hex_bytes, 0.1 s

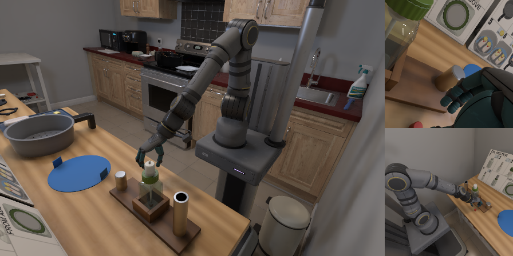R -107 422 531, 1 100 0, -93 1 -37, 29, tips 12 19 105, 17 60 105, 4 60 105. Base. Camera 500, 3 46 89, 100 -7 0

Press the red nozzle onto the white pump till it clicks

7F380A8887EB80380EA41800800800800800800800800800800800800
